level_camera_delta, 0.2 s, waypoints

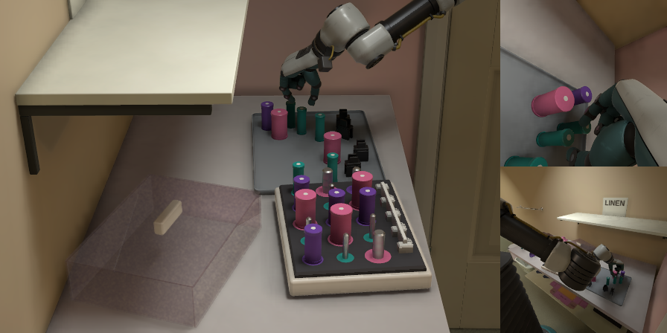R 93 738 1685, 9 96 26, -94 0 33, 16, tips 15 25 125, 15 69 125, 6 43 74, -10 40 66, -22 39 60. Base. Camera 826, -1 47 88, 100 3 0

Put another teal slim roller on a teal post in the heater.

R500511499500500500495t500506500i500496501m500500500r500500499l500500500 B500500500
